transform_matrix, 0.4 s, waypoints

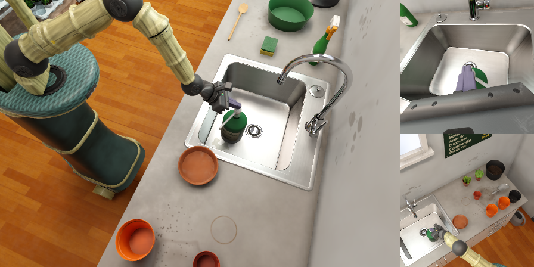R 720 220 77, 72 31 -62, 40 -92 0, 0. Camera 767 -320 862, -16 42 -89, 93 36 0
matrix: 0.569 0.396 0.721 0.720 0.245 -0.918 0.311 0.220 0.785 0.000 -0.620 0.077; gripper: 0.000

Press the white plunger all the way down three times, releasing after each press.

matrix: 0.572 0.396 0.718 0.721 0.246 -0.918 0.311 0.219 0.783 -0.001 -0.623 0.049
